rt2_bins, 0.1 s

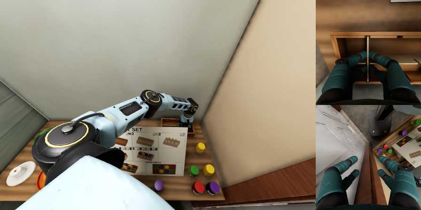R 261 -229 497, 0 0 -100, 0 100 0, 45, tips 19 -31 131, 19 30 131, -19 30 131, -19 -30 131. L 580 186 40, 0 0 -100, -60 80 0, 0, tips 19 5 130, 19 -8 130, -19 -8 130, -19 6 130. Base. Head 40 45. Camera 114 52 706, 54 45 -71, 64 -77 0

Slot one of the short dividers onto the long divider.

0 128 128 128 128 128 128 152 128 128 128 128 128 128 128 128 128 128 128 128 128 129 129 128 128 128 255 128 132 130 128 121 131 128 122 132 128 134 132 128 128 128 128 128
